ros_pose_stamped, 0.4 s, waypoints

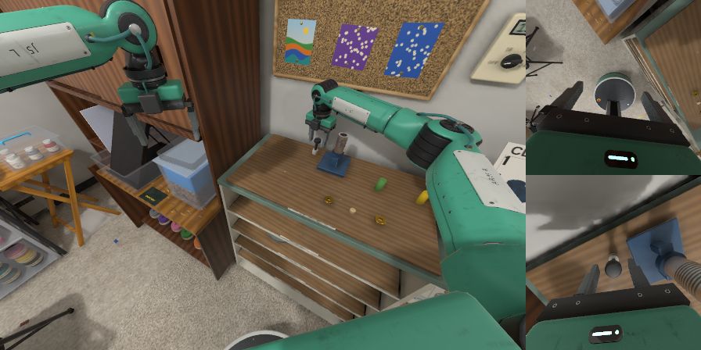R 768 -388 941, 6 -10 -99, -84 -54 1, 54. L 570 121 1139, 0 0 -100, 0 -100 0, 110. Base. Camera 138 -18 1377, 72 -15 -68, -20 -98 0
right_pose: {position: {x: 0.7677, y: -0.3880, z: 0.9409}, orientation: {x: 0.877, y: -0.477, z: 0.050, w: 0.032}}
right_gripper: {position: 0.0541}
left_pose: {position: {x: 0.5698, y: 0.1208, z: 1.1387}, orientation: {x: -1.000, y: 0.000, z: 0.001, w: 0.001}}
left_gripper: {position: 0.1100}
base: {forward: 0.0000, left: 0.0000, turn_left: 0.000}

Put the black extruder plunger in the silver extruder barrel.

right_pose: {position: {x: 0.7680, y: -0.3883, z: 0.9406}, orientation: {x: 0.878, y: -0.474, z: 0.054, w: 0.033}}
right_gripper: {position: 0.0258}
left_pose: {position: {x: 0.5700, y: 0.1209, z: 1.1386}, orientation: {x: -1.000, y: 0.000, z: 0.001, w: 0.000}}
base: {forward: -0.0001, left: 0.0000, turn_left: 0.000}
